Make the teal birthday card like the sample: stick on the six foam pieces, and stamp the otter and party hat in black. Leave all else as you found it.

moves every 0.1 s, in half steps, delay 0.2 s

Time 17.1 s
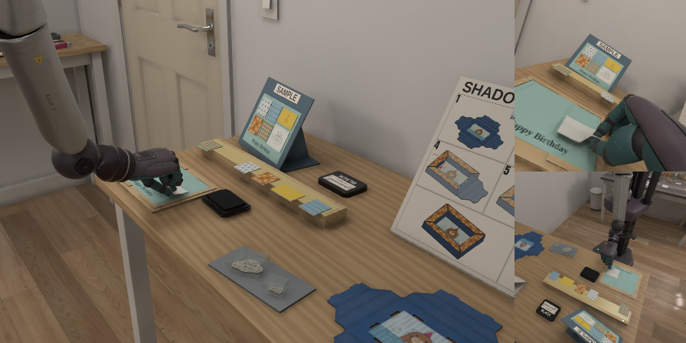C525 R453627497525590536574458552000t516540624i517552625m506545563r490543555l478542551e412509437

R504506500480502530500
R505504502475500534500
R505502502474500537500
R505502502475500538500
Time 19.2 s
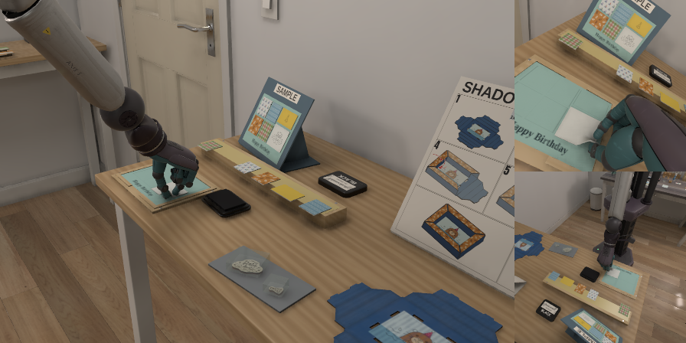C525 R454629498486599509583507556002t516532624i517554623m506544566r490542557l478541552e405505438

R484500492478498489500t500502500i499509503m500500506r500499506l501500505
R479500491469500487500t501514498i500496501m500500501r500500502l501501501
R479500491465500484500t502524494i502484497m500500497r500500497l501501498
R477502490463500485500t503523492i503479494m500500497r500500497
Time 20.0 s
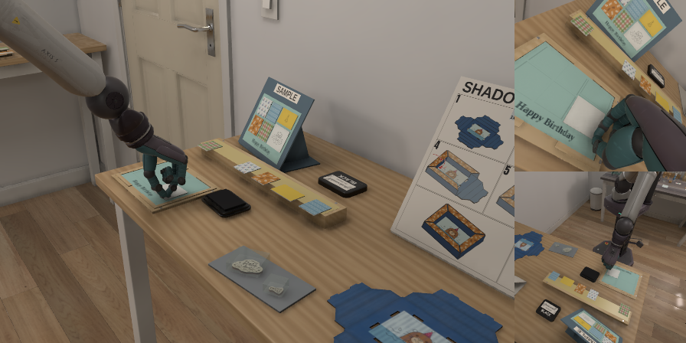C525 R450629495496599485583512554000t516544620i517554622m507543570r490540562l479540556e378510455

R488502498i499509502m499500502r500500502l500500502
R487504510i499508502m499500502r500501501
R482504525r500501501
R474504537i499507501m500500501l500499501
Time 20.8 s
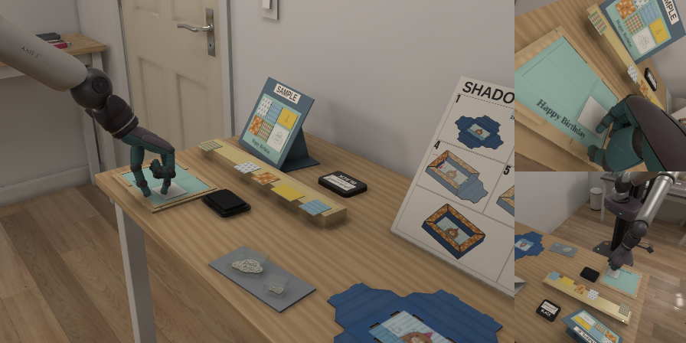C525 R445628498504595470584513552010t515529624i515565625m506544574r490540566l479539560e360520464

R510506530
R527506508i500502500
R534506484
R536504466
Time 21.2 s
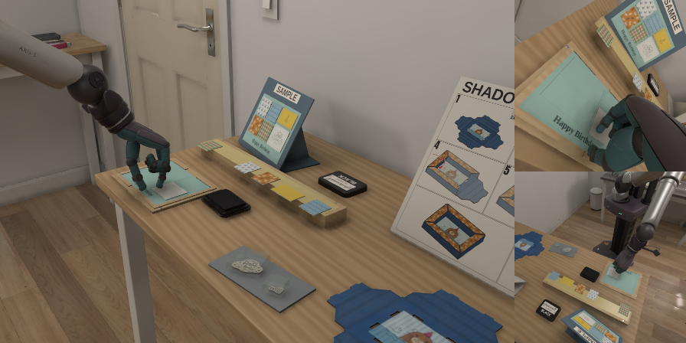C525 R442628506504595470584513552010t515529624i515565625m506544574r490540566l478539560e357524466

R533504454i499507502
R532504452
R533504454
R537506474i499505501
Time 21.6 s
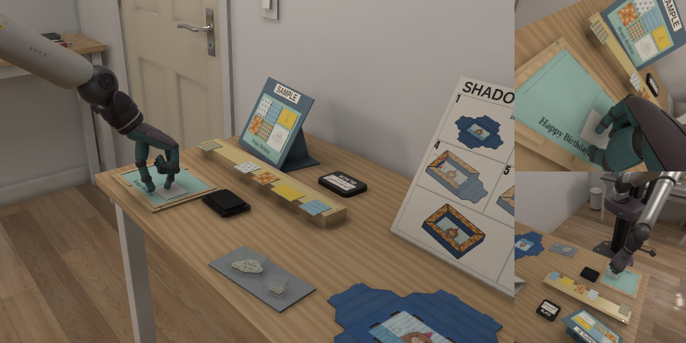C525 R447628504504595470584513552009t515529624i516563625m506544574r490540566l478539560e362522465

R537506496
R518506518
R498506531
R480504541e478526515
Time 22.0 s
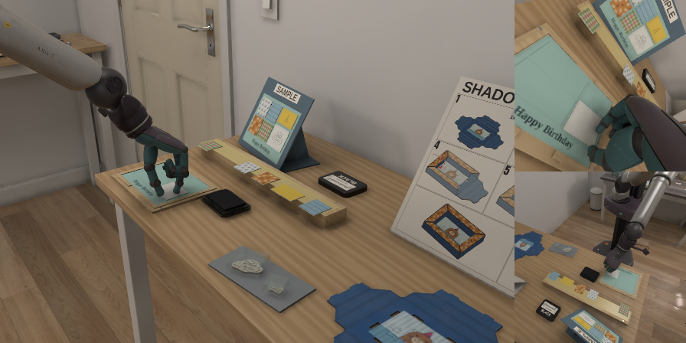C525 R453628499504595470584513553010t515529624i515564625m506544574r490540566l478539560e367520464

R471506544500498500500i499507501e472526516
R468506543e472526516
R465504547
R475496530i499503501
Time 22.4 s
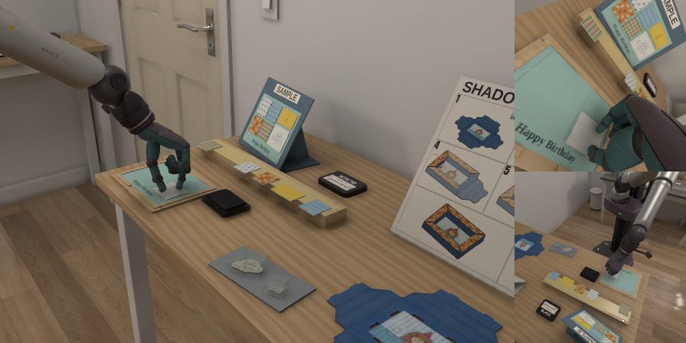C525 R452628503504595469584513552010t515529624i515566626m506544574r490540566l478539560e365524467

R485488515
R493486505i500500501
Ri500497499
Ri501495499
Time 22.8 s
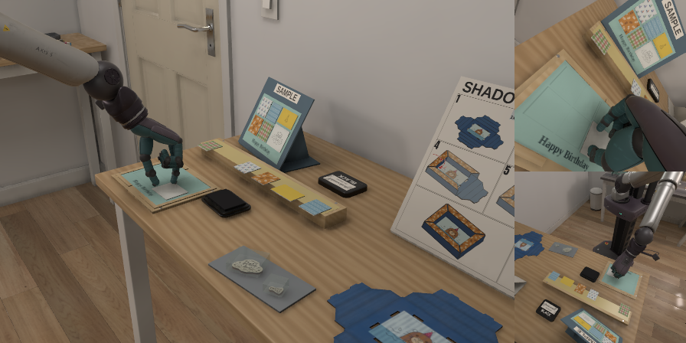C525 R448628510504595469584513553012t515529624i514570627m506544574r490540566l478539560e361526468

hold
hold
R499484503508498493500
R501470508518498486500
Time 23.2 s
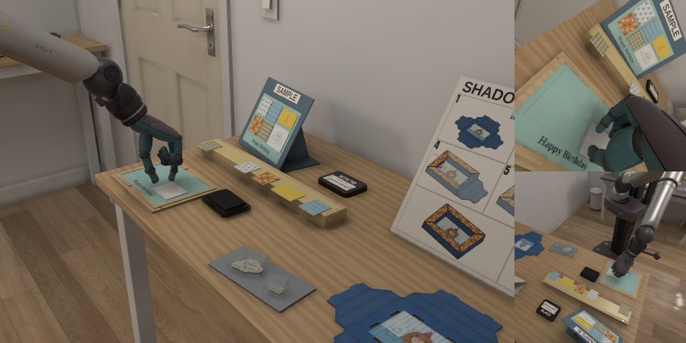C525 R448626510504595470584513553010t515529624i515565626m506543574r490540566l478539560e362525467

R505462517526496479500
R508466525532494472500
R508476531535492469500
R510484535537492468500
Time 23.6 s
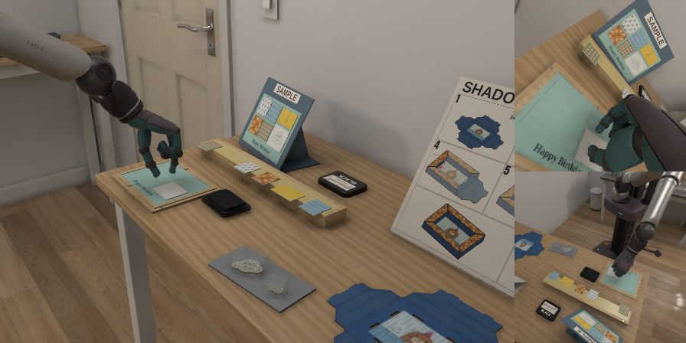C525 R449622512512597479584502555010t515529624i515565626m506543574r490540566l478539560e359523466

R511488537537492468500
R511490537537494468500
R511490537537494468500
R511492537537492468500
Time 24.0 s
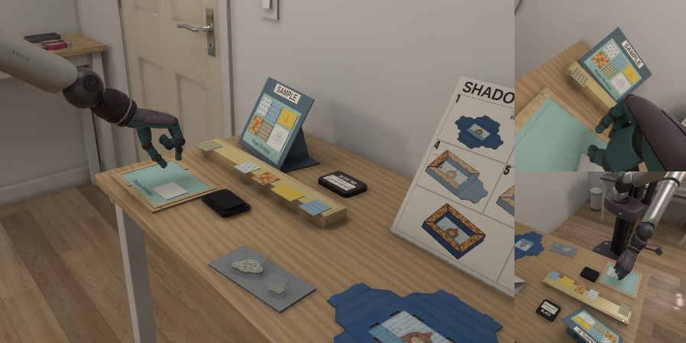C525 R451620519530596499579476556010t515529624i515565626m506543574r490540566l478539560e352525466

R513492536537492468500
R513494536537492468500
R517496541537494470500
R522500549537492470500
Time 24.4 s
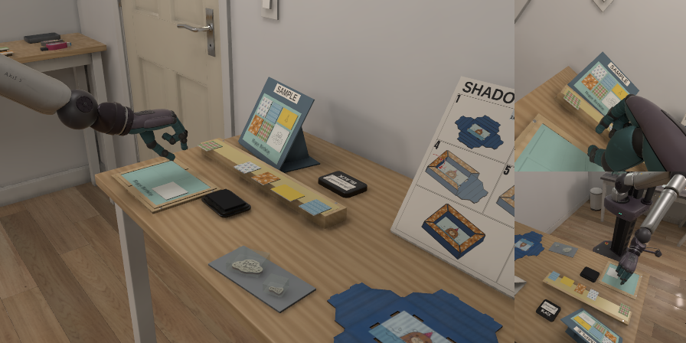C525 R453618525544588517572454553010t515529624i515565626m506543574r490540566l478539560e346535470

R534512562535492470500
R546524570532494472500
R551538566524496479500
R552544554
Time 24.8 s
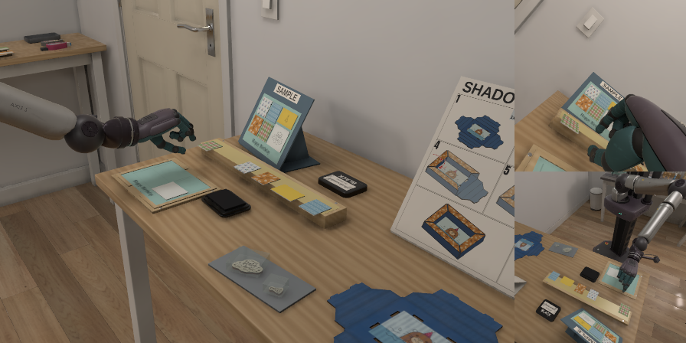C525 R458618536558572538559431542010t515529624i515565626m506543574r490540566l478539560e343553475

R546536539506498493500
R540526529
R525512518
hold
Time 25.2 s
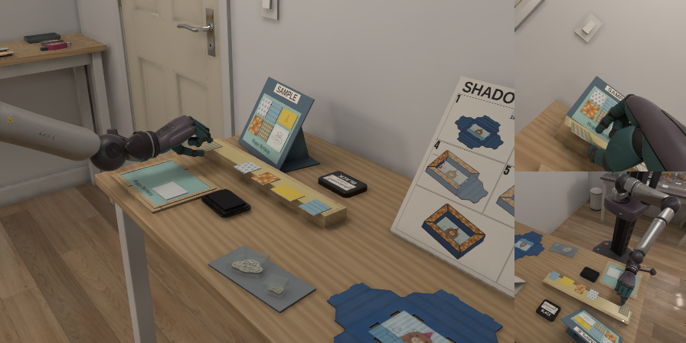C525 R467624545562565544553424537010t515529624i515565626m506543574r490540566l478539560e349571478

hold
R501498497
hold
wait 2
R494496496499498498500t500503500i501493499
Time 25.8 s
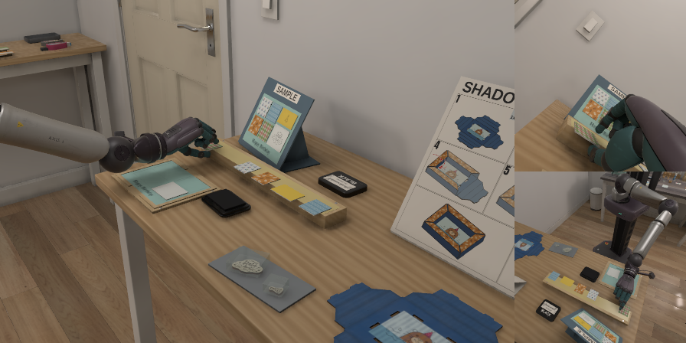C525 R470626547563564544552423537010t515529624i515565626m506543574r490540566l478539560e353574479

R491496495497496497500
R491494493494492496500t500503500i500494500
R493494492491490495500t500503500i500496500
R494494491488488492500t500503500i500496500
R495494493487488490500t500504500i501495500
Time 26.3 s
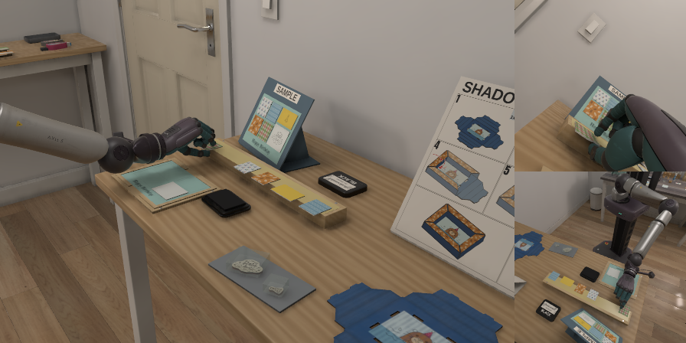C525 R469625547563564544550423540004t515532624i516559625m506543574r490540566l478539560e353574479

R496496495487486490500t500504500i501496500
R497496497485486491500t500504500i501495500
R497496499475490493500t499504500i500497500
R497492503465496493500t500504500i500499500
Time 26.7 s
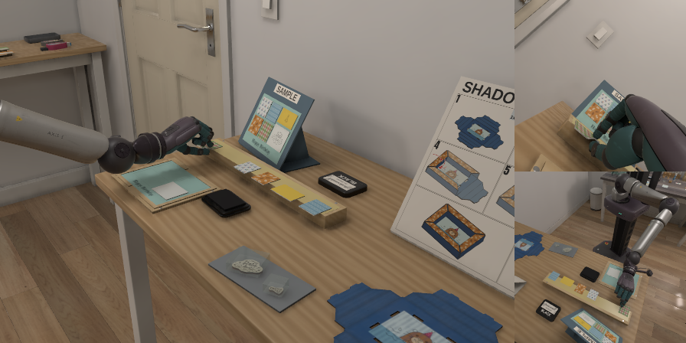C525 R468625546563564544544424548000t515536624i517554626m506543574r490540566l478539560e353572479

R497490508455500495500t500505500
R496490510450504494500t500503500
R495492513450504494500t501510497i502488496m500500499r500500499l501500499
R493492514450506494500t502519492i503479491m500500497r500500497l501500497
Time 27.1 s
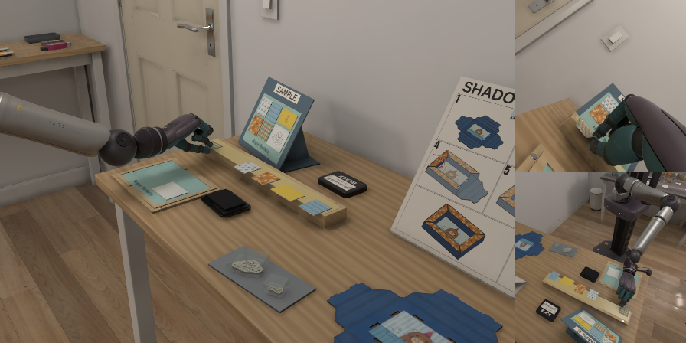C525 R468624546564568535539432562000t515538625i517553626m506543574r490540566l478539560e353568479

R492492516450508494500t504526488i505473487
R490494517450510494500m500500497r500500497l501500497
R489498520451510492500t503523489m500500497r500500497l501500497
R489496520453512491500t504522490m500500497
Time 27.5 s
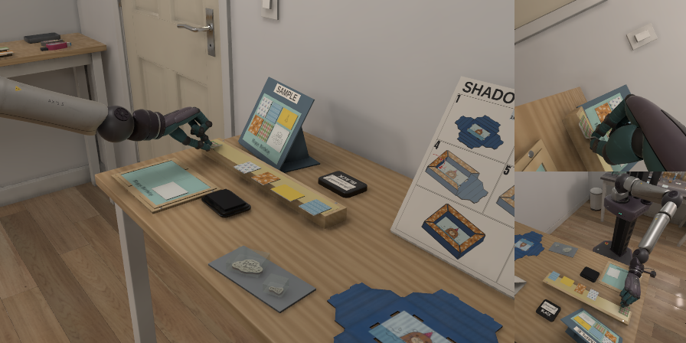C525 R468623548567573513539451578000t515540624i518552626m506544572r490540564l479539558e353563479

R488492518458512493500m500500497r500500497l500500498
R488486518466510497500i505475488m500500497r500500497l500500498
R488480513478506498500
R487472512m500500497r500501498l500501498
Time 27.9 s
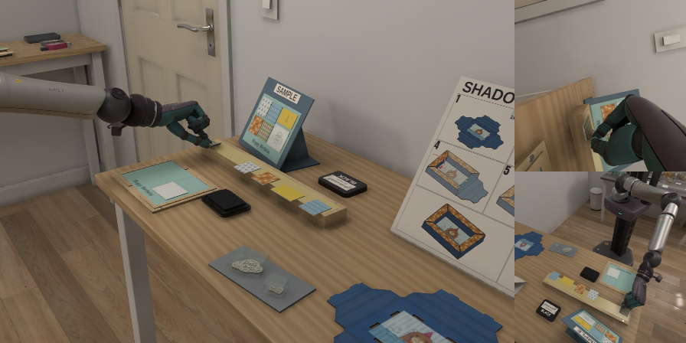C525 R467623549570570488543471585000t514540624i517551626m506544568r490540561l479539555e353566479

R489472509
R493470505t504518492i504478490m500501497r499501498
R494468502t504511496i502486494r499501498l500501499
R494466500t504509497i502488496
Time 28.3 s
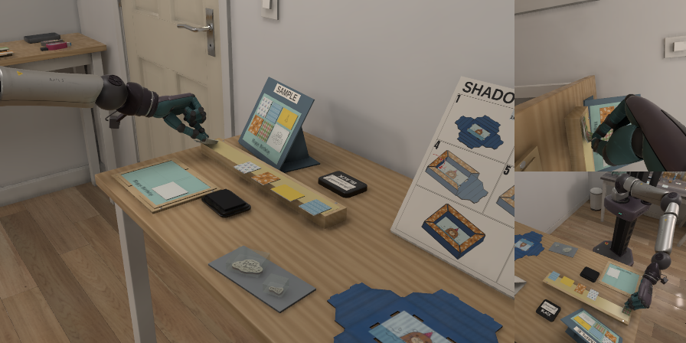C525 R465619552570568480545479587000t514541624i517551625m506544565r491541558l479540553e355565479

R494474500i502489496m500501499r500501499l500501499
Rr500502499l500501499
hold
hold
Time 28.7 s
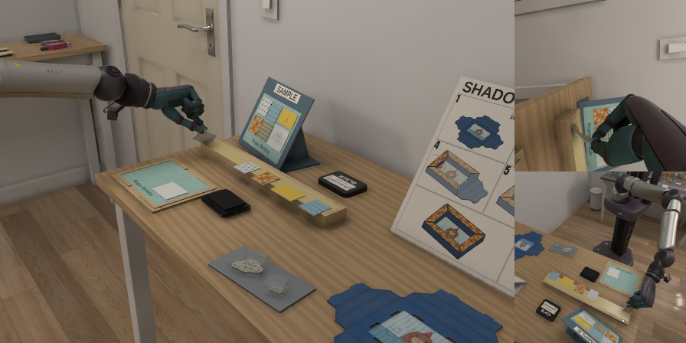C525 R465615552570568480545479587000t514540624i517551625m506545563r490541556l478541552e354561479

hold
R493496488508502503500t504509497i501491497
R488494477517504506500t505507498i501493498m500500501
R480492463530506509500t505506498i501494498m500499501r500500501l500500501
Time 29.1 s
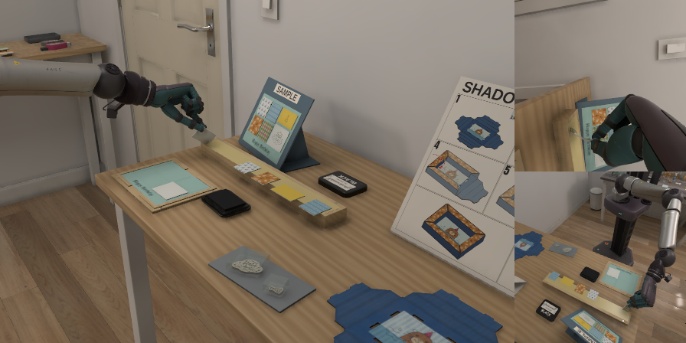C525 R464614552570568480545479587000t514539624i517550625m506545562r490543556l478542551e354561479

R477490453535508512500i501495498m500499502r500499502
R474492446540510514500t504506499i501496499m500499502l501499502
R472494442541510516500t503506499m500500503r500499502l501499502
R472500438543510515500t503506499i500497499r500500502
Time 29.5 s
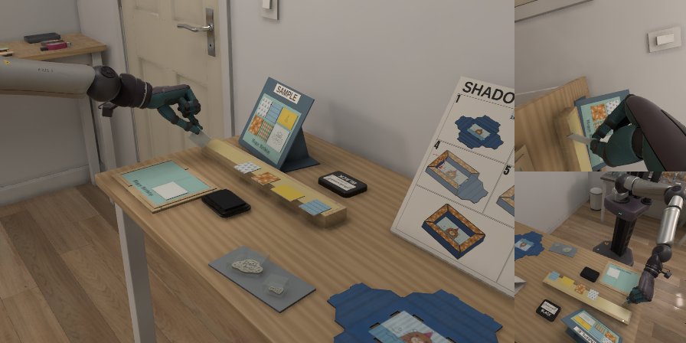C525 R462614549567572486548472583000t515538624i517550625m506545563r490543556l478542551e349558477

R472504436543510515500m500500502r500500502l500500502
R472508431543510515500
R471508430543510515500m500499501
R471508428542510513500r500499501
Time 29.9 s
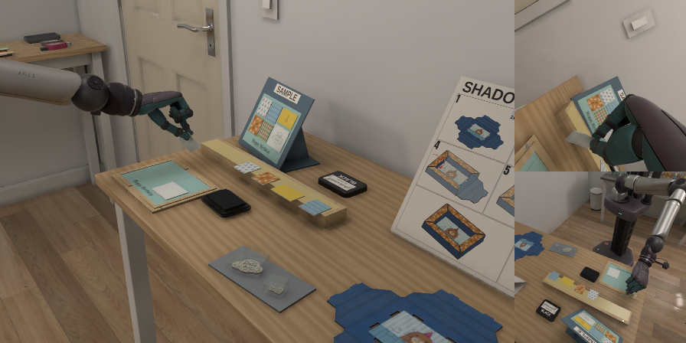C525 R458614541561580500555458572000t515538625i517551625m506545566r490542559l478541553e342552474

R471508428542510513500
R471512430540510514500
R471514430538508515500e492470486
R469520430536508513500e495478489
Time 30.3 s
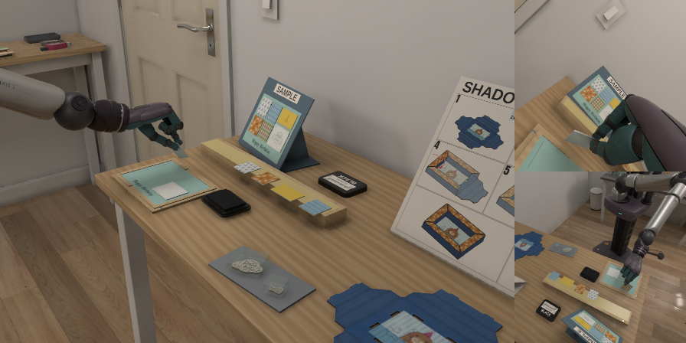C525 R452615529554582519563446555000t515538625i517550625m506544567r490541560l478541555e337546471

R471522434532506511500e493486492
R474524441527506508500e494492496
R478524451520504507500e496502500
R480526463515504505500
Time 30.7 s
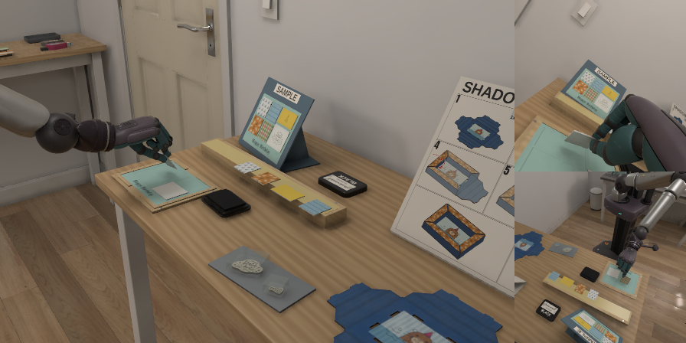C525 R447618518549580534570441540000t515538625i517550625m506544567r490541560l478541555e336541469

R483530474
R485528485502500504500
R489522489494500507500
R493514494492500512500
